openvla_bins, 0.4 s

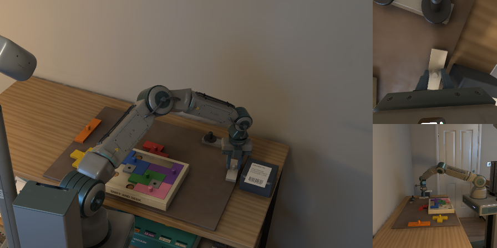R 181 161 2026, -6 80 60, 100 3 6, 30. Base. Camera 1363, 6 -80 -59

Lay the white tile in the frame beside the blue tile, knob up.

129 123 125 128 128 128 18 128 128 128
